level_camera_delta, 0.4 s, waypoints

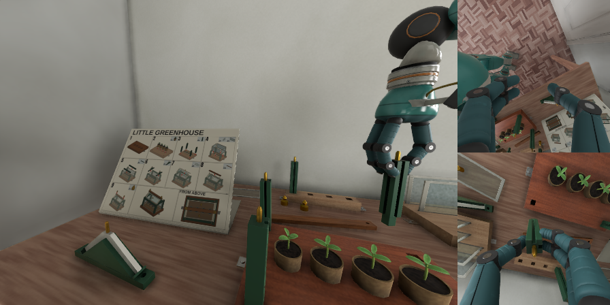R 327 70 291, 0 100 1, -100 0 0, 16, tips 0 -16 145, 12 17 146, -12 17 146. L -314 -64 5, 0 100 -1, -60 0 80, 45, tips 0 32 146, 12 -31 147, -12 -31 147. Base. Head -22 8. Camera 248, 0 14 99, 100 0 0

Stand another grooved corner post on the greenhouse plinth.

R496518450499537501485t500527486i500478490m500476489 L500500500500500500501t500500500i500499500m500500500 B500500500
